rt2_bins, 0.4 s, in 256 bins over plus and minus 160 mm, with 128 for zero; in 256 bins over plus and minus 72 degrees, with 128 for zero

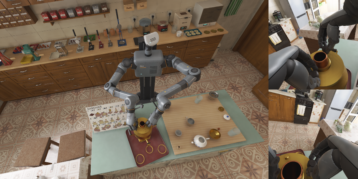R 681 -130 278, 15 31 -94, 91 -40 1, 17, tips 17 31 123, 25 65 125, 6 64 124, -14 43 57. L 640 -30 279, -13 -32 -94, -91 41 -1, 17, tips 17 -31 123, 25 -64 125, 6 -64 124, -13 -42 57. Base. Camera 1034 -65 1238, -60 -7 -80, -1 100 -8

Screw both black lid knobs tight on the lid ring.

0 128 128 129 128 128 130 247 127 119 130 129 133 129 128 132 129 128 128 128 128 128 129 128 128 130 247 128 138 131 129 122 131 128 123 129 128 128 128 128 128 128
